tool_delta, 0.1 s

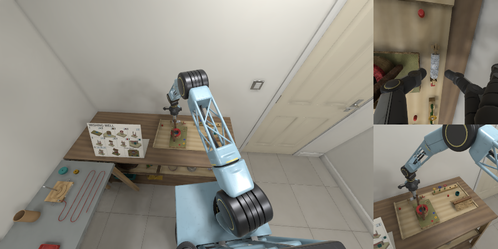R -107 896 839, 1 99 11, 6 -11 99, 43, tips 0 -34 176, 30 125 157, 0 32 178, -30 125 157. Camera 996, 0 76 64, 100 0 0

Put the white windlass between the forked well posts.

R501499501500500500501t500500500i500500500m500500500r500500500
